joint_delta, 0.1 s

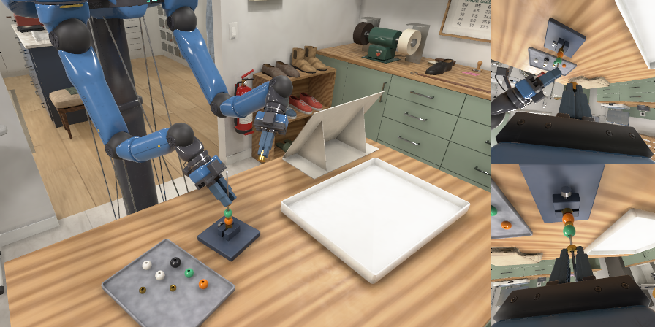R joints -8 15 103 4 -76 -5, 652 -127 153, 66 15 -73, -22 98 0, 16. L joints -4 33 90 43 -96 -50, 653 26 242, 27 -69 -67, 93 36 0, 5. Torso joints 733. Base. Camera 1186 -654 730, -57 64 -52, 75 66 0

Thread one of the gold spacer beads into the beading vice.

R500487481500532498493 L500500500500500500495 B500500500
